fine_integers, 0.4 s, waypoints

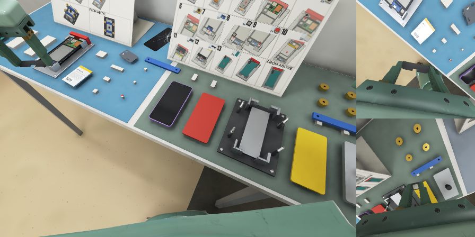R 380 -449 978, 1 -1 -100, -76 -65 0, 18. L 538 311 984, 0 0 -100, -8 -100 0, 67. Base. Camera 175 -7 1260, 51 -5 -86, -11 -99 0
38033,-44859,97805,28550,-13087,172,1817,53771,31142,98415,31371,-1323,-8,6708,0,0,0

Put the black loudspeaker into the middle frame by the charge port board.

35966,-35487,98341,30519,-7747,-22,1263,53810,31147,98400,31404,-1339,6,6330,3,7,-1
